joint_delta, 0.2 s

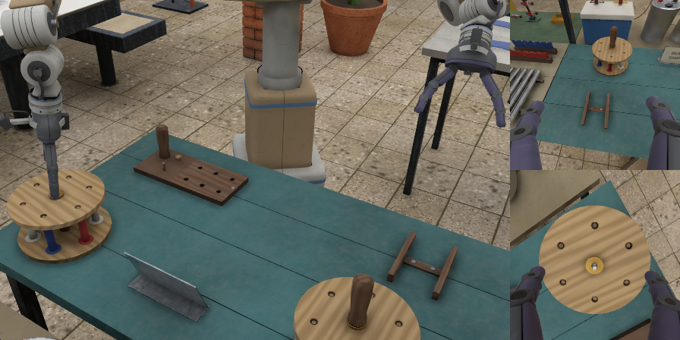R joints 60 53 -81 57 -64 -14 -107, 397 -539 161, 5 -14 -99, -96 -29 -1, 126, tips 0 -73 147, 0 74 147. L joints 12 31 1 107 -62 -37 144, 493 268 308, 69 -37 -62, -47 -88 0, 126, tips 0 74 146, 0 -74 147. Torso joints 725. Base. Camera 1320 -216 776, -82 9 -57, 11 99 0

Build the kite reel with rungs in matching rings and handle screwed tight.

R498503501510499497506498t500504500i500494500 Lt500501500i500500500 B500500500
